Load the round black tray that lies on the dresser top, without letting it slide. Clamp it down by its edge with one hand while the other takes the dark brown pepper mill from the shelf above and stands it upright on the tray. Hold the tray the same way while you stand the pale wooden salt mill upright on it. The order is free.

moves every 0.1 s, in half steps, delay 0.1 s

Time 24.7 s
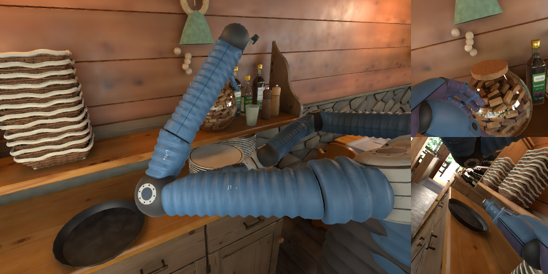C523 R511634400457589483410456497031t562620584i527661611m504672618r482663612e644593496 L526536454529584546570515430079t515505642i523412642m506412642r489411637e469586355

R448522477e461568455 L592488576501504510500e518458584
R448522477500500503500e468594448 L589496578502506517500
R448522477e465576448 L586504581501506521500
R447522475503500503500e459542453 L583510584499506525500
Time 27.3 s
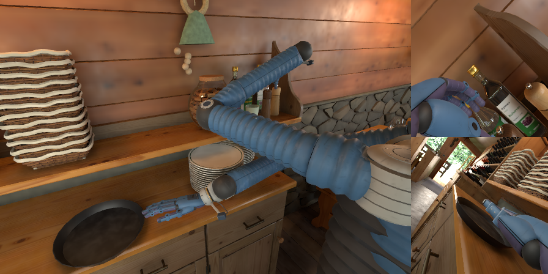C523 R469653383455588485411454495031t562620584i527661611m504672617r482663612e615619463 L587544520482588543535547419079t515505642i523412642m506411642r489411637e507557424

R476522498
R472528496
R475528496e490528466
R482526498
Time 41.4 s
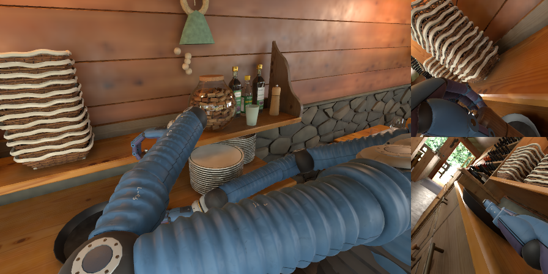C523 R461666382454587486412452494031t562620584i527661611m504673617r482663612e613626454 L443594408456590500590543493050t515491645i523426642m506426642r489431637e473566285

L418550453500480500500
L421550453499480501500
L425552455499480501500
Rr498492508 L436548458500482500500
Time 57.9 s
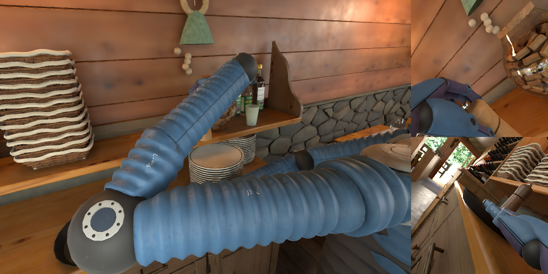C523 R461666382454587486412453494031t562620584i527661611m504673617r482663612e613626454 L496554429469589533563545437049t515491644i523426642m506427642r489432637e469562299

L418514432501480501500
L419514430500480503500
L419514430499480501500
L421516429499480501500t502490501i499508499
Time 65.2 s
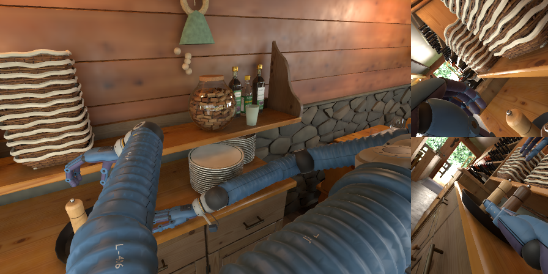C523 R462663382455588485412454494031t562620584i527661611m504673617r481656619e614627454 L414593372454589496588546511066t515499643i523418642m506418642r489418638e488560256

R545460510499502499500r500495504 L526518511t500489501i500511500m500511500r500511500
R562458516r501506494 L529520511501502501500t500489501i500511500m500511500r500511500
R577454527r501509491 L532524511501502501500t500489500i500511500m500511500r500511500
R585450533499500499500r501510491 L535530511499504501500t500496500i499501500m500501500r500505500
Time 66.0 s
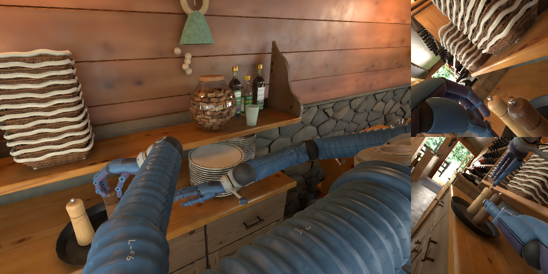C523 R491645393456589485411455496031t562620584i527661611m504673617r482663612e632623476 L426606377452588497588548507027t515478644i523437642m506436642r489437638e487560258

R591448539499500499500e561492548 L532536511500504500500t500501500i500501500m500501500
R591446539e564498542 L531536512t500502500m500502501
R591450539497500497500e563488545 L529538511499504501500i500499501
R589450543e563472548 L529538511m500501500
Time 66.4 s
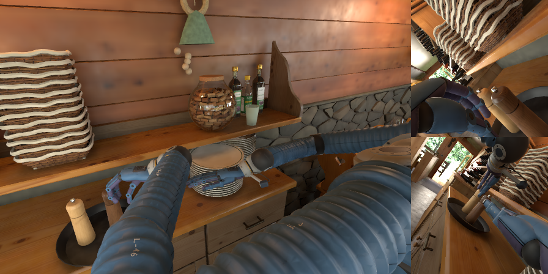C523 R509634402456589484411455497031t562620584i527661611m504673617r482663612e647621487 L432614380452588498588548505025t515478644i523438642m506438642r489438638e486561259

R589454543497500497500e568470546 L528540510499504501500
R590454544e571468544 L525540509
R590456544499502496500e573466544 L525540509501502501500
R590458547499502496500e576466541 L524538508501504501500
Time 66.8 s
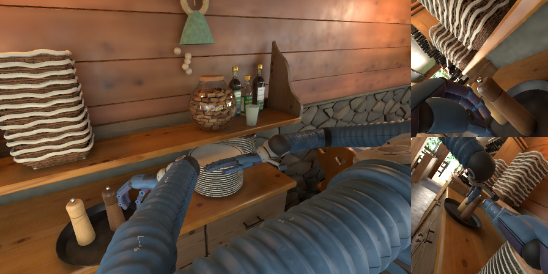C523 R528626411457589483410457498031t562620584i527661611m504673617r482663612e663616497 L437624383451587498587549502026t515479644i523438642m506438642r489438638e484562262

R590458547497500497500 L521532508
R592460549497500497500 L520532506500502500500
R587462547497500497500 L517528506499502501500
R579466544497502497500 L514522506
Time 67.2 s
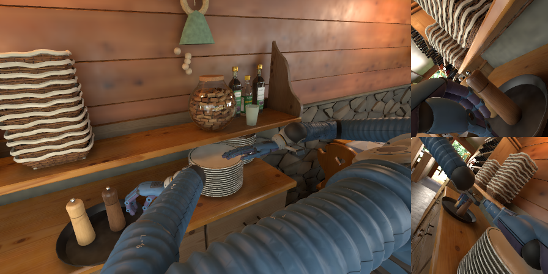C523 R546618421459589482409458500031t562620584i527661611m504673617r482663612e681609506 L441631384450587500587550501026t515479644i523438642m506438642r489438638e483563265

R567472536497502497500 L513518505500502500500
R553476527 L510516502
R535484517 L507510499
R517492506 L504502499
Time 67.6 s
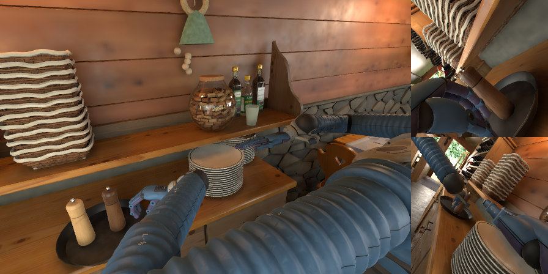C523 R559612428460590482409459501031t562620584i527661611m504673617r482663612e698603510 L443636385450587500587550499026t515479644i523438642m506438642r489438638e481564267

R506496500499500499500
hold
R503498500
hold
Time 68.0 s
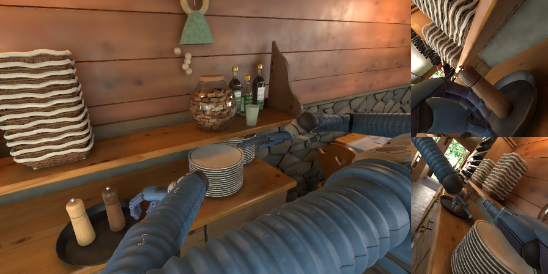C523 R560612429460590481408460501031t562620584i527661611m504673617r482663612e700602510 L442636385450587500587550499026t515479644i523438642m506438642r489438638e481564267

hold
L503496500
L503496500
R503498500
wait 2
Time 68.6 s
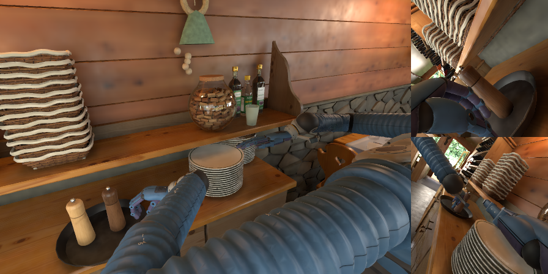C523 R560612429460590481408460501031t562620584i527661611m504673617r482663612e700602510 L443636386450587500587550500026t515479644i523438642m506438642r489438638e481564267

hold
L503516500
L501538501
L499542501
L494534500
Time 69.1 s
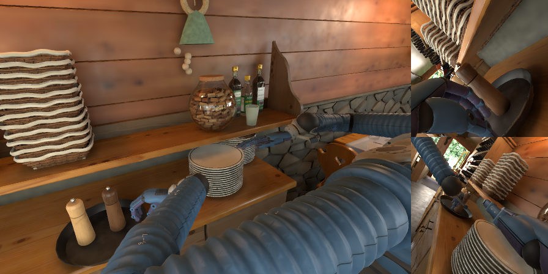C523 R560612429460590481408460501031t562620584i527661611m504673617r482663612e700602510 L443640386450587500587550500026t515479644i523438642m506438642r489438638e480565269

L490528498
L490524498
L496512498
hold
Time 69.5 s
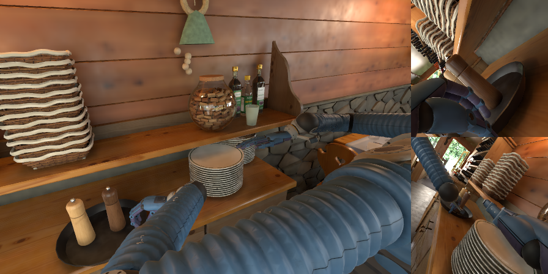C523 R560612429460590481408460501031t562620584i527661611m504673617r482663612e700602510 L440648386450587500587550500026t515479644i523438642m506438642r489438638e479566271

L503496500
R503498497 Lt500498500i500501500m500501500r500502500
Lt500495500i500504500m500505500r500505500
Li500504500r500505500
Lt500495500i500505500m500505500r500505500
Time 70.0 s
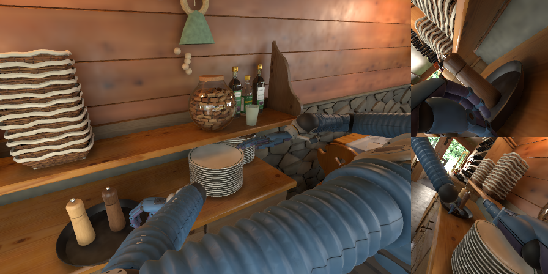C523 R560613429460590481408460501031t562620584i527661611m504673617r482663612e700602510 L440649386450587500587550500023t515477644i523439642m506440642r489440638e479567271

Lt500496499i500505500m500505500r500505500
Lt500501500i500505500m500505500r500505500
Lt500501500i500505500m500505500r500501500
Li500505500m500505500
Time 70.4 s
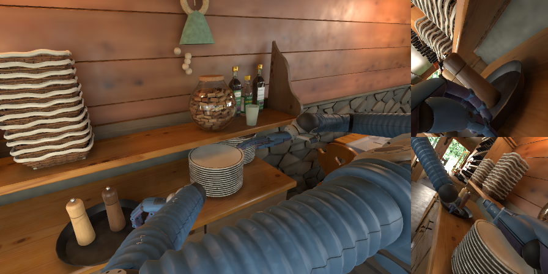C523 R560613429460590481408460501031t562620584i527661611m504673617r482663612e700602510 L440649386450587500587550499012t515473644i523446642m506447642r489445638e479567271

Li500505500m501500500
Li500505500m500499500
Li500505500
Lt500493500i499502498m500504499r500502499
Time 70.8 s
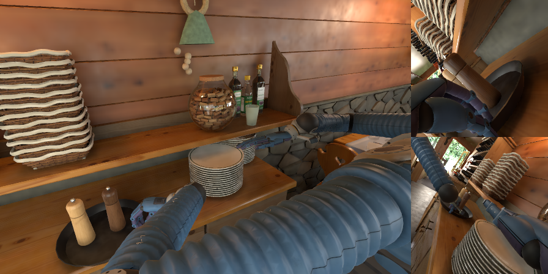C523 R560613429460590481408460501031t562620584i527661611m504673617r482663612e700602510 L440649386450587500587550499010t515475644i523451642m506448642r489445638e479567271

Lt501485500i498505497m500506498r500503499
Lt501479499i498508495m500507497r500504498
L501496499t502482499
L487496498t502483499i498509496m499508497
L472496496500500500500
L463496496t502483498
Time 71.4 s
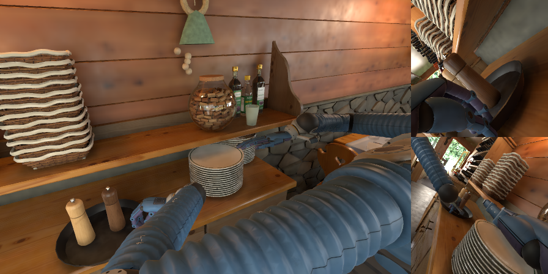C523 R560613429460590481408460501031t562620584i527661611m504673617r482663612e700602510 L439649386450587500587550499005t514471645i523453641m506449642r489446637e479567271

L463496496
L465494497
L465494497
L465494497
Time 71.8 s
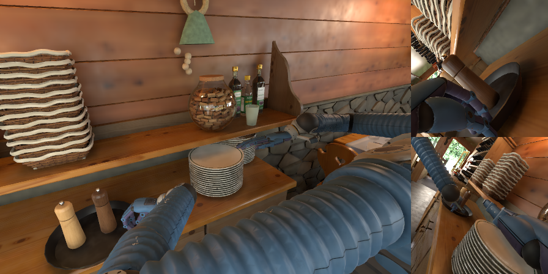C523 R560613429460590481408460501031t562620584i527661611m504673617r482663612e700602510 L431649385450587500587550499005t514471644i522453642m506450642r489447637e479566271

L465494497
L465494497
L465494497
L465494497t501482499r500501500
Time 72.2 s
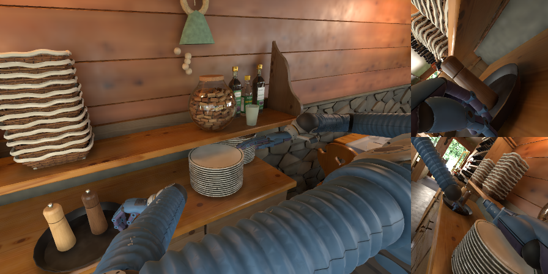C523 R560613429460590481408460501031t562620584i527661611m504673617r482663612e700602510 L423649385450587500587550499005t515471644i522452642m506450642r489447637e479566271

L465494497
L469494496
L473494498
L486494499
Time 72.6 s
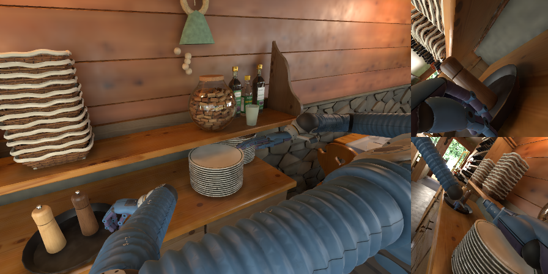C523 R560613429460590481408460501031t562620584i527661611m504673617r482663612e700602510 L415649385450587500587550499004t515470645i522452642m506450642r489448637e479566271

hold
hold
hold
L503494503t500476497i498512494m500508495
L503494506500502500500t500475496m500509495r500501500
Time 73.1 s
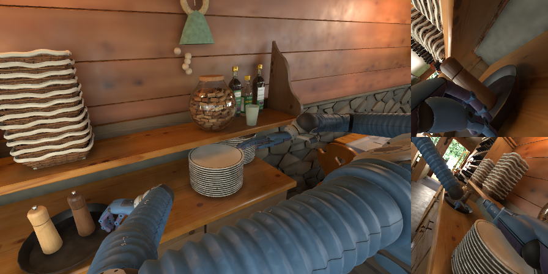C523 R560613429460590481408460501031t562620584i527661611m504673617r482663612e700602510 L413648385450587500587550499004t515470645i522452642m506450642r489448637e479566271

L502494511500504500500t500474496i498513494m500510495
L502494511501504499500
L502494511501504499500
L504494510m499509496r501503499
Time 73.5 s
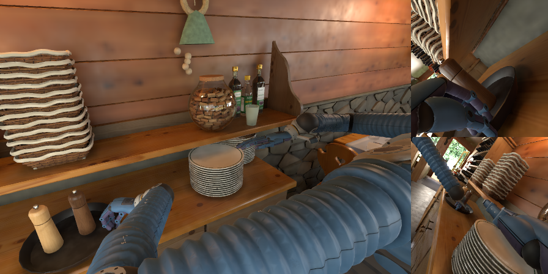C523 R560613429460590481408460501031t562620584i527661611m504673617r482663612e700602510 L413648387450586501586550498003t516470644i523452642m506451642r489448637e479567272

hold
Lt499481498i497511495m500507497r500502499
Lt500494500i499504499m500502499r499500500
Lt500501500i500499500m501500500r499499500
Lm500499500r500498500
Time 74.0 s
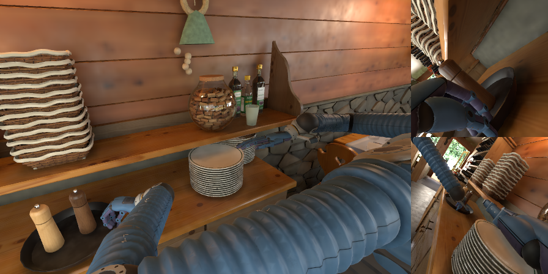C523 R560613429460590481408460501031t562620584i527661611m504673617r482663612e700602510 L413648388450586501586550497005t516470644i523451643m506451642r489449637e478567273

L501496499500502500500i500499500r500498500
Lt499500500i500499499m500499499r500498500
Lt500502500i500497499m500497499r500496500
R503496500 Lt500507500i500491499m500491499r500493500
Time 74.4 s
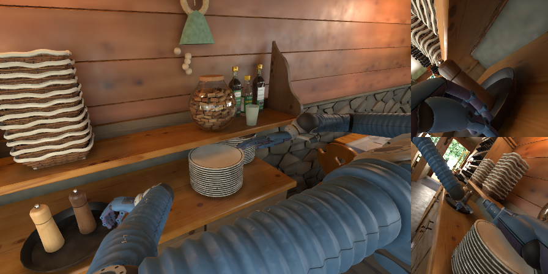C523 R560613429460590481408460501031t562620584i527661611m504673617r482663612e700602510 L413648388450586502586550496008t516472644i523449642m506449642r489447637e478567273

Lt500509500i500489500m500491500r500494501
Lt499506500i500493501r500496501
L504492499t499502500r500498501
L510472499t499503500i500497500m500496501r500495500
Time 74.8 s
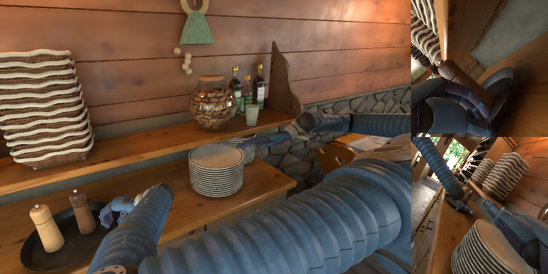C523 R560613429460590481408460501031t562620584i527661611m504673617r482663612e700602510 L413648388450587502586550496026t515480644i523439642m506440642r489440637e478567273

L517450498
L524436497t500506500i500494500m500494501r500493500
L531432495t500508500i500492500m500492500r501492500e509494478
L543426490t500510499i500490500m500490500r501490500e514492471
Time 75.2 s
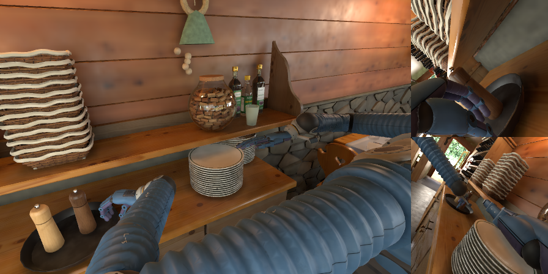C523 R560612429460590481408460501031t562620584i527661611m504673617r482663612e700602510 L416639388450586502586550496035t515485644i523435642m506435643r489434638e480565270

L557420488t500511499i500489500m500489500r500490500e517490468
L569414483t500511498i500489500m500489500r500489500
L574416480t501510498i500490500m500490499r500490500
L572422480
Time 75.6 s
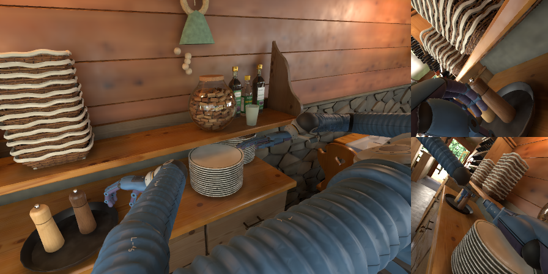C523 R560612429460590481408460501031t562620584i527661611m504673617r482663612e700602510 L428623385450586502586550496062t515498643i523421642m506421643r490420638e484562263

L564428484t500502500
L551444488
L536460491
L520478495
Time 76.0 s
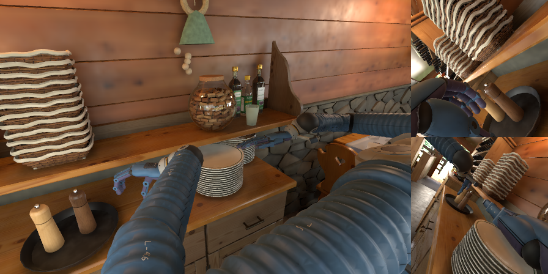C523 R560612429460590481408460501031t562620584i527661611m504673617r482663612e700602510 L440610382450586502586550496070t515501643i523416642m506416642r490416638e488560257

hold
hold
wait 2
L504494499
hold
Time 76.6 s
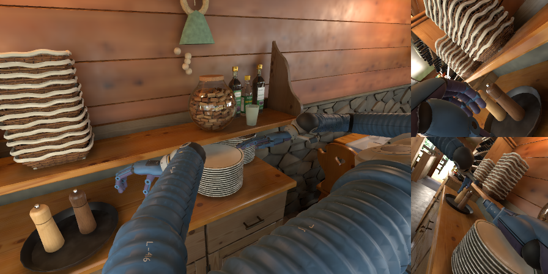C523 R560613429460590481408460501031t562620584i527661611m504673617r482663612e700602510 L441608382450586502586550496070t515501643i523416642m506416642r490415638e488559256

hold
hold
hold
hold
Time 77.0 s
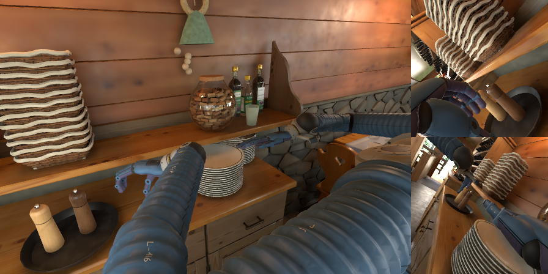C523 R560613429460590481408460501031t562620584i527661611m504673617r482663612e700602510 L441608382450586502586550496070t515501643i523416642m506416642r490415638e488559256

hold
hold
hold
hold
